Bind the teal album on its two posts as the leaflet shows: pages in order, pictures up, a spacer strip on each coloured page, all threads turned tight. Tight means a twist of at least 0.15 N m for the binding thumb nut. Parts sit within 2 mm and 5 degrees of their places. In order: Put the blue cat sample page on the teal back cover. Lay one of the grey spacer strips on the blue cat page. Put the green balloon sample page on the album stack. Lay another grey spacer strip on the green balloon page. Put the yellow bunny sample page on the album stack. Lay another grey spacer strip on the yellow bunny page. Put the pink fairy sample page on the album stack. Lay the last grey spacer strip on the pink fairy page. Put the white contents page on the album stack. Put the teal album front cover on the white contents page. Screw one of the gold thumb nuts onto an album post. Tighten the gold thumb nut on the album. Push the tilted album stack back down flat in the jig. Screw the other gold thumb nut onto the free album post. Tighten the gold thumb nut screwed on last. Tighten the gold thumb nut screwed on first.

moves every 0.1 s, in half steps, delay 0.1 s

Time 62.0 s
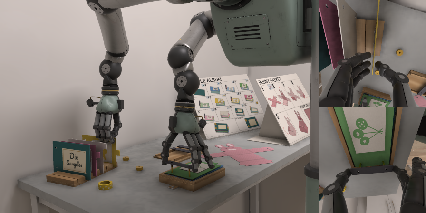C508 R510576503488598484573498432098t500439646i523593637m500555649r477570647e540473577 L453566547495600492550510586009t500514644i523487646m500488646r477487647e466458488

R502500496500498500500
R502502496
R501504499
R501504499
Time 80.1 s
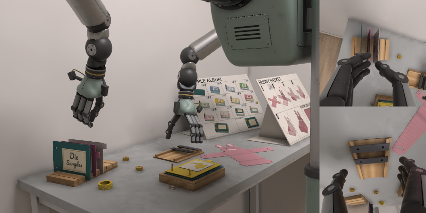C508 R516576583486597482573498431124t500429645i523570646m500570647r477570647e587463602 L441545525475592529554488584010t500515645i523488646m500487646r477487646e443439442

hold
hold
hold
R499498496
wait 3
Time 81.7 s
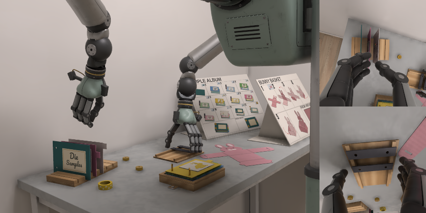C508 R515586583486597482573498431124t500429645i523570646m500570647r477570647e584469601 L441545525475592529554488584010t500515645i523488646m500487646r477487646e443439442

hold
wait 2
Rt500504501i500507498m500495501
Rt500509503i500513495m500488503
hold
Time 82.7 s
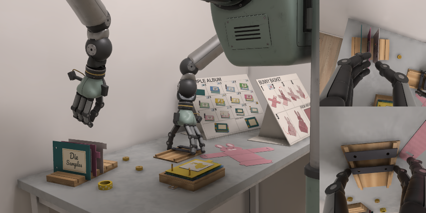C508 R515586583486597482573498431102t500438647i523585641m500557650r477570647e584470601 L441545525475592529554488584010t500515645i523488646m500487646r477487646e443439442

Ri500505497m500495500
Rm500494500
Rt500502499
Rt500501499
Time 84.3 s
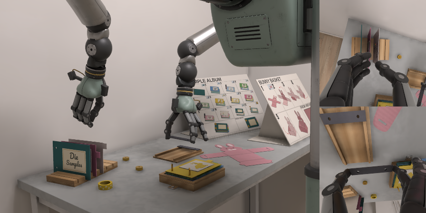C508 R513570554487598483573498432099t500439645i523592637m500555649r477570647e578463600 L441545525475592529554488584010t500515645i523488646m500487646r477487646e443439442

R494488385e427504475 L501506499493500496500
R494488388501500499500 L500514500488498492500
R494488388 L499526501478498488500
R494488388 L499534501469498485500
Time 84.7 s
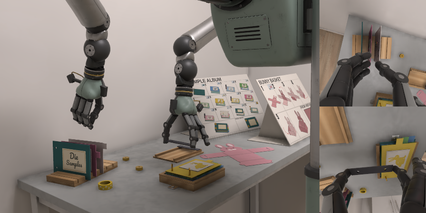C508 R511568533487598484573498432099t500439645i523592637m500555649r477570647e565464596 L441547525479595522552492585010t500515645i523488646m500487646r477487646e444439445

R494488388500498500500 L500538503465496483500
R494492394501498499500 L500536503468496483500
R498508407e426516438 L501528501474498486500
R497524429e448524450 L501518499482498492500
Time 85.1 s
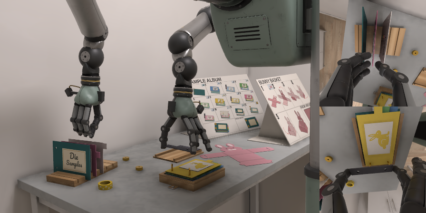C508 R509567507488598484573498432099t500439645i523592637m500555649r477570647e542468580 L441557525493600496551507586010t500515645i523488646m500487646r477487646e450446465

R500528462e476528471 L503508500492498497500
R503524486e493518490 L504502499
R503514500e501510499 Le499508501
R503504500 L501498499500500500500
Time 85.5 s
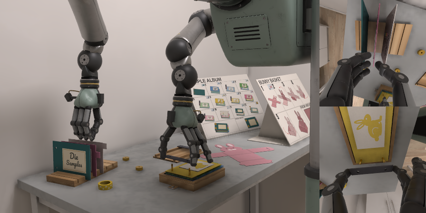C508 R509572502488598485573498432099t500439645i523592637m500555649r477570647e538471576 L441558525495600492550510586010t500515645i523488646m500487646r477487646e451447468

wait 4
L503498500
R503500500
hold
R503498500
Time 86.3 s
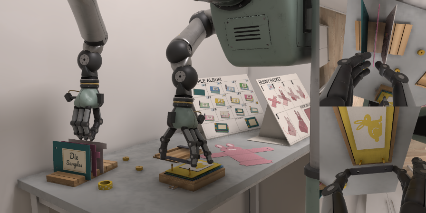C508 R509573502488598484573498432099t500439645i523592637m500555649r477570647e539472576 L441558525495600492550510586010t500515645i523488646m500487646r477487646e451448467

hold
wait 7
R504506502 L504500502494500503500
R506512500 L504502504490500507500
R507514502499498499500 L504510507486500508500
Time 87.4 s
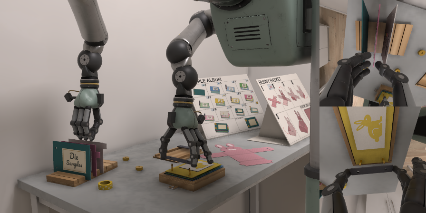C508 R510574502488598484573498432099t500439645i523592637m500555649r477570647e539473577 L441558525494599489550513586010t500515645i523488646m500487646r477487646e453448471

R507512502 L503518506483500511500
R504508502 L503520500
R501506499 L502520496497500503500
L499516493
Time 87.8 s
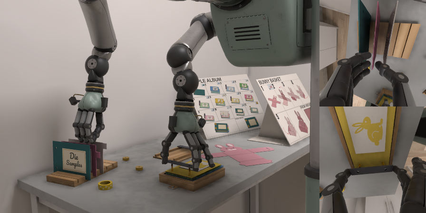C508 R510576503489598484574497433099t500439645i523592637m500555649r477570647e540475577 L441562526488597480549523584010t500515645i523488646m500487646r477487646e457452478

L499512496
L500504497
hold
hold
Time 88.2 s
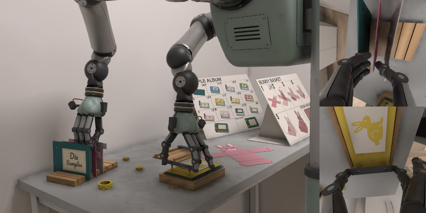C508 R510576502489598484574497433099t500439645i523592637m500555649r477570647e540475577 L440565526488597480549523584010t500515645i523488646m500487646r477487646e457453478

hold
hold
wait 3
L500498497
hold
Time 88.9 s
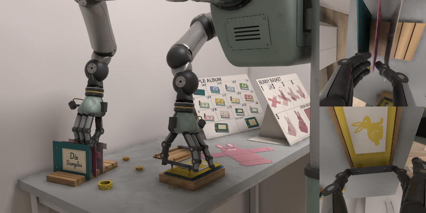C508 R510576502489598484574497433099t500439645i523592637m500555649r477570647e540475577 L440565526488597480549523584010t500515645i523488646m500487646r477487646e457453478

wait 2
R503500500
hold
R501502499
R501504499
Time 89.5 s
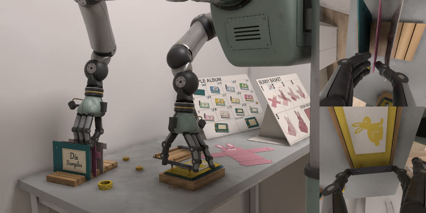C508 R510577502489598484574497433099t500439645i523592637m500555649r477570647e540475577 L440565526488597480549523584010t500515645i523488646m500487646r477487646e457453478

R503504497
R501504499
R501504499
R503504500
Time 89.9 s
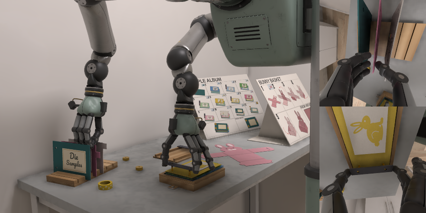C508 R510578502489598484574497433099t500439645i523592637m500555649r477570647e540476577 L440565526488597480549523584010t500515645i523488646m500487646r477487646e457453478

R503504500
hold
hold
hold
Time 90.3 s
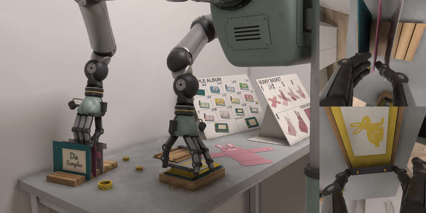C508 R510579502489598484574497433099t500439645i523592637m500555649r477570647e540476577 L440565526488597480549523584010t500515645i523488646m500487646r477487646e457453478

hold
R501504499
R501512499
R501514499
R501512499
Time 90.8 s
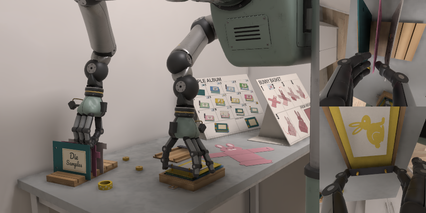C508 R510580502489598484574497433098t500439645i523592637m500555649r477570647e540477576 L440565526488597480549523584010t500515645i523488646m500487646r477487646e457453478

R501506499
hold
hold
hold
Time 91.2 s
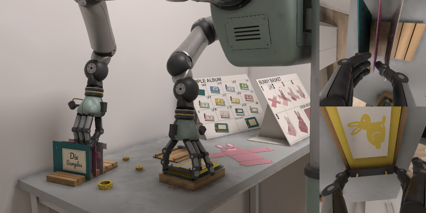C508 R510582502489598484574497433098t500439645i523592637m500554649r477570647e540479576 L440565526488597480549523584010t500515645i523488646m500487646r477487646e457453478

hold
R501502499t500501500m500498500
Rt500501500m500500501
Rt500499500m500501500r500501500
hold
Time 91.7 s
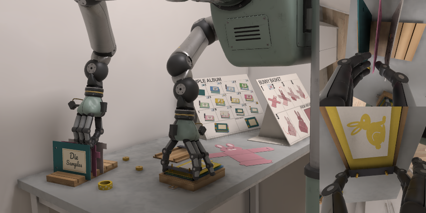C508 R510582502489598484574497433099t500439645i523592637m500555649r477570647e540479576 L440565526488597480549523584010t500515645i523488646m500487646r477487646e457453478

Rt500498500m500501500r500502500
R501498499r500502500
R501488499t500493501i500499501m500505500r500503500
R501476499t500490501i500491505m500512499
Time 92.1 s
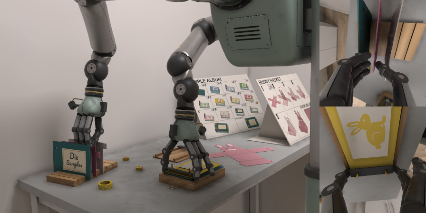C508 R510582502489598484574497433102t500437645i523592637m500557649r477572646e540478576 L440565526488597480549523584010t500515645i523488646m500487646r477487646e457453478

R500470500t500490500i500487507m500515499
R501470499i500486507
R501482499t500497499i500490505m500507499
R501494499t500498499i500494503
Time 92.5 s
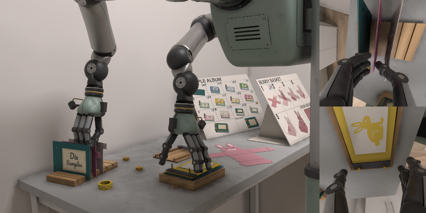C508 R510576502489598484574497433126t500426645i523579644m500572648r477574646e540475577 L440565526488597480549523584010t500515645i523488646m500487646r477487646e457453478

Ri500496502m500501499
R501498499
Rt500499500
hold
hold
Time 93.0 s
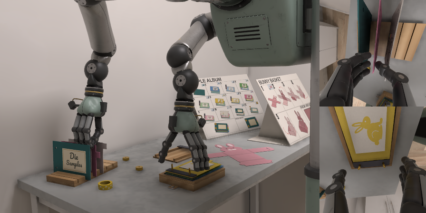C508 R510576502489598484574497433126t500424645i523574646m500573647r477574646e540475577 L440565526488597480549523584010t500515645i523488646m500487646r477487646e457453478

R503496497 L503502497t500496500i500503500m500503500r500503500
R503492494501496501500 L503504497t500494500i500504500m500504500r500504500
R504488493501494504500 L501504499i500504500m500504500r500504500
R505482490501492507500 Lt500494500i500504500m500505500r500505500
R508476488503490509500 Lt500495500i500504500m500505500r500505500
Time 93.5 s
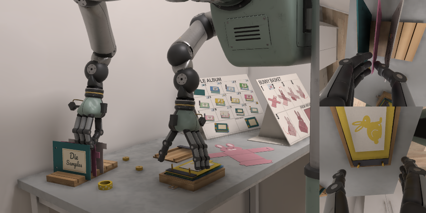C508 R511574501488598484576498435126t500424645i523574646m500573647r477574646e540474577 L440566525488597480549523584003t500511645i523491646m500490646r477490646e457454478

R509470483502486511500 L503496497t500499500i500505500m500505500r500505500
R511464479502484514500e492474494 L503486497t500494497i500502499m500502499r500502499
R511458476504482516500 L501472499t500487493i500505497m500505497r500505497
R511454473504478516500 L503446500t500481490i500507496m500507496r500507496
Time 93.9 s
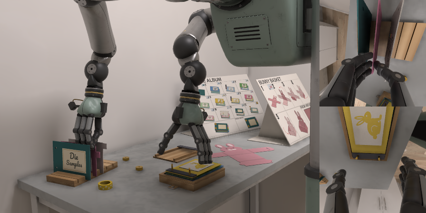C508 R512568498481597484582506442126t500424645i523574646m500573647r477574646e538470576 L440565525488597480549523584000t500510646i523493647m500493647r477493647e457453478

R512450472505476517500 L503420500
R508448476505476520500 L503400500m500508496r500508496
R499450482505474520500 L507388502500498500500i500508496
R483458499508474520500 L515390502500488497500e516432491
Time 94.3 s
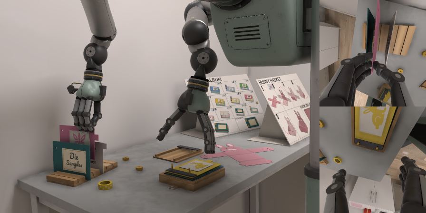C508 R513557493471594483589520458126t500424645i523574646m500573647r477574646e534463573 L440549526488597481549523584000t500507645i523493646m500493646r477493646e457443475

R468464513508476520500 L524402502502472493500e520438495
R462468521509478519500 L534440501505452487500e512460492
R460468524511478520500 L542480501508436482500e489496483
R458468523512480519500 L540500499508430482500e474518472
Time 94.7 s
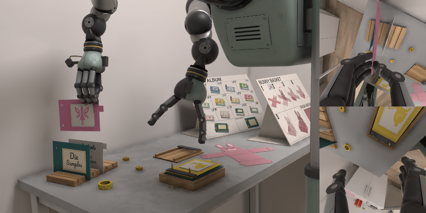C508 R507549495461590483591535477126t500424645i523574646m500573647r477574646e537457575 L446529526497598481531519593000t500507645i523493646m500493646r477493646e459429472

R458470520512480519500 L534504498508430482500e470520465
R460472518512480519500 L528504498505432479500e470526465
R462470521512480519500 L526502498501430477500
R461468523512480519500 L520504498494430476500
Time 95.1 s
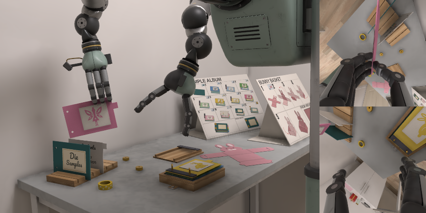C508 R496541500450585484586551497126t500424645i523574646m500573647r477574646e543452580 L454529527522597491476514596000t500507645i523493646m500493646r477493646e451435461

R461470523512480519500 L512506495488434473500e482532481
R460476521511480517500e532496525 L507508490487434471500e482532478
R461482517509484516500 L505508487485434473500e476542465
R467494509507488513500 L501514483484436471500
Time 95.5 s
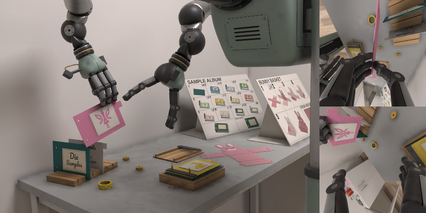C508 R487536506441579483578561515126t500424645i523574646m500573647r477574646e548450585 L456531526544590500436531570000t500507645i523493646m500493646r477493646e446443454

R472508502504492507500 L498520477480438470500
R479514498501496504500 L497526473474442467500e488542478
R486514497 L498530469470446465500
R494508497 L500534465467446462500
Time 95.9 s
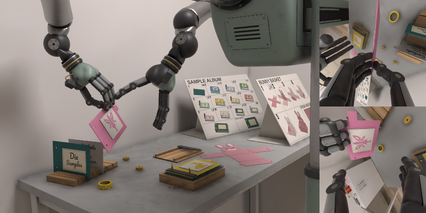C508 R481537506438577482574564521126t500424645i523574646m500573647r477574646e548454585 L456536521562578510423558528000t500507645i523493646m500493646r477493646e442454447

R497504497 L504532463470448462500
L517514468476456471500e492540450
L529492478481470480500e492520453
L530478491490484490500e495508469
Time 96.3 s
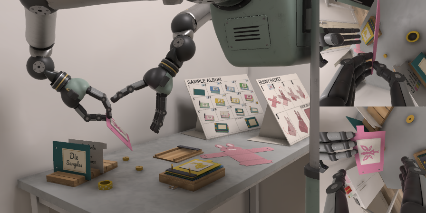C508 R479539506438577482574564521126t500424645i523574646m500573647r477574646e548455585 L457540514575563519438577488000t500507645i523493646m500493646r477493646e440463437

L525478501
L514486506
L506496503
L503498500501500499500
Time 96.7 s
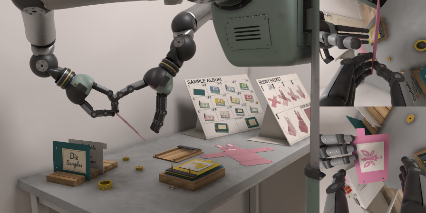C508 R480539506438577482574564521126t500424645i523574646m500573647r477574646e548455585 L461537514576562521440579483000t500507645i523493646m500493646r477493646e439463434

hold
hold
hold
L503498500
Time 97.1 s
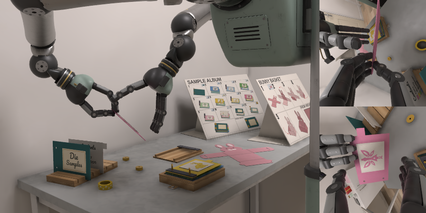C508 R479538506438577482574564521126t500424645i523574646m500573647r477574646e548455585 L461537514576561521441579484000t500507645i523493646m500493646r477493646e439463434

hold
hold
hold
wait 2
L506498500
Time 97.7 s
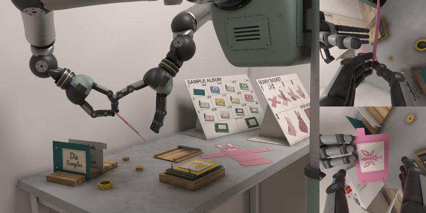C508 R479538506438577482574564521126t500424645i523574646m500573647r477574646e548455585 L461537514576561521441579484000t500507645i523493646m500493646r477493646e439463434

hold
hold
hold
R492514497498500507500t500504500i500496500m500496500r500496500
R482530492497500514500t500507500i500493500m500493500r500493500
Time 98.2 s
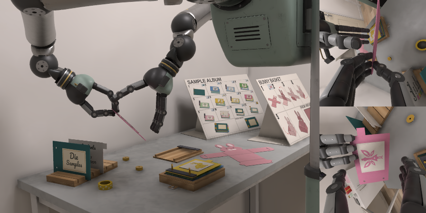C508 R479539506437576482573565521126t500424645i523574646m500573647r477574646e548457585 L461537514576561521441579484000t500507645i523493646m500493646r477493646e439463434

R482532495497500514500t500510500i500490500m500490500r500490500
R485524498498500513500t500510500i500490500m500490500r500490500
R492516500t500509500i500489500m500490500r500489500
R499506499498500504500t500508500i500489500m500489500r500489500
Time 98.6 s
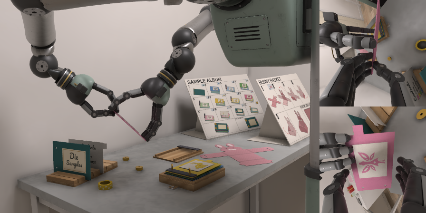C508 R475545505431570481567572519109t500435645i523562647m500562647r477562647e550467586 L461537514576561521441579484000t500507645i523493646m500493646r477493646e439463434

Rt500506500i500490500m500490500r500490500
Ri500496500m500496500r500496500
Rt500498500i500501500m500501500r500501500
Rt500502501i500499500m500499500r500499500
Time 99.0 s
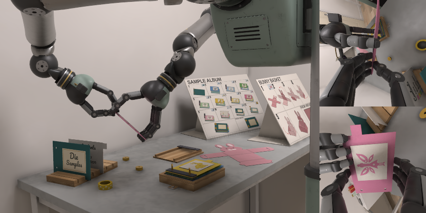C508 R474546505430569481566573519100t500437645i523555647m500555647r477555647e550467587 L461537514576561521441579484000t500507645i523493646m500493646r477493646e439463434

Rt500507502i500497501m500496501r500497501
Rt500509502i500495501r500496501
Rt500511501i500492500m500492500r500492500
hold
Lt500488494i500506498m500507497r500506498
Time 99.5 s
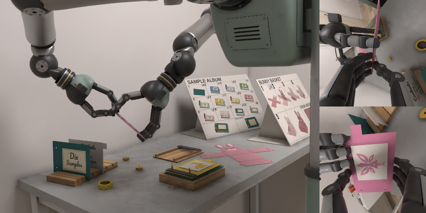C508 R474546505430569481566573519097t500439646i523553647m500553647r477553647e550467587 L461537514576561521441579484000t500507645i523493646m500493646r477493646e439463434

Rt500511500r500494500 Lt500496498i500502499m500502499r500502499
Rt500511501 Lt500501500i500499500m500499500r500499500
hold
L503496500t500501500i500499500m500499500r500499500
L494490497m500499500r500499500
R506500500500502500500 L485482495501502501500t500503500i500497500m500497500r500497500
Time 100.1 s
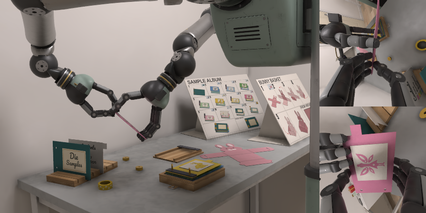C508 R474546505430569481566573519096t500439645i523553646m500553646r477553646e550467587 L461537514576561521441579484000t500509645i523491646m500491646r477491646e439463434

R514504503499506496500 L472476496511510512500t500504500i500496500m500496500r500496500
R527508505496510487500 L467478500522520523500t500504500m500497500r500497500
R549516512492522474500 L477488508534530534500t500503500i500498500
R569524518490534463500e475480485 L491502514541538541500
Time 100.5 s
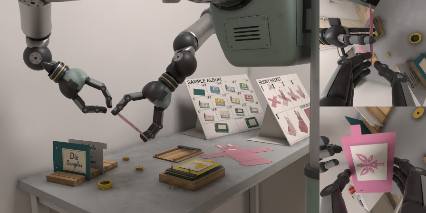C508 R477547505433572482570570515096t500439645i523553646m500553646r477553646e550467587 L455533514572566521433575495007t500512645i523488646m500488646r477488646e439458434

R585530524487542454500e475474482 L494508517544542544500
R598536529488548449500 L494508517542544545500t500501500
R604538532492554447500 L495508518538546547500
R604540532497558450500 L496510520532548546500
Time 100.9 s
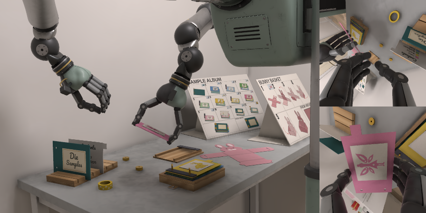C508 R498555511458591492590539480096t500439645i523553646m500553646r477553646e545463583 L452535518553581525419540544009t500514645i523487646m500488646r477488646e439452430

R605542531502560449500e470492473 L496508520531550548500
R600542527504556452500e470482473 L495508518528550548500
R580546524507546461500e479504481 L494508517524554546500
R559554516505534470500e490530490 L495510518520556547500
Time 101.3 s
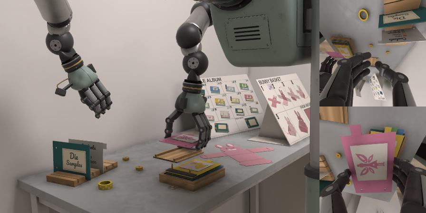C508 R520565518492600504581509442096t500439645i523553646m500553646r477553646e539463578 L450537522533590528437498578009t500515645i523487646m500487646r477488646e440446431

R536548510501520483500e501534499 L498510518515554549500
R515532505e504528499 L496508520511554550500
R506516500 L495508518508558550500
R501504499 L497510517504558548500e513470540
